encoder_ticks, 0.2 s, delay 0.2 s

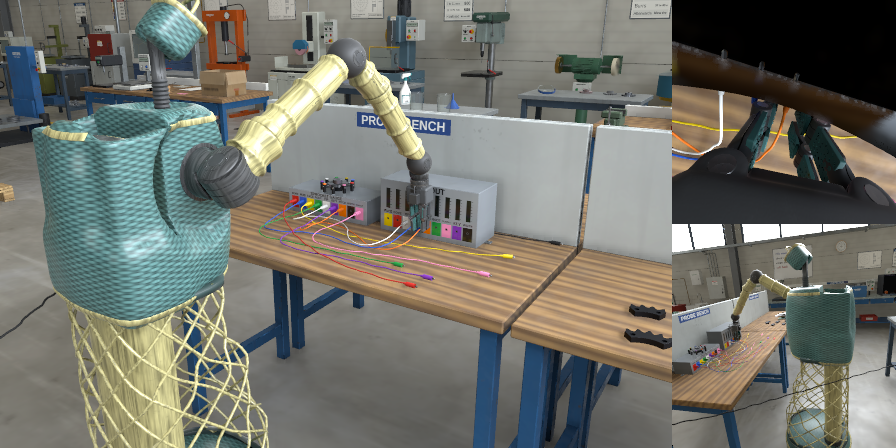R joints 125 4 -7 88 8 -33 -17, 848 -326 66, 8 0 -100, 5 -100 0, 24. Torso joints 701. Base. Camera -948 -1403 774, 73 60 -32, 63 -78 -2
3471,2091,1964,3047,2141,1671,1856,24,701,0,0,2048

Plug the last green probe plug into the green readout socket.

3526,2067,1934,3114,2184,1678,1942,24,701,0,0,2048
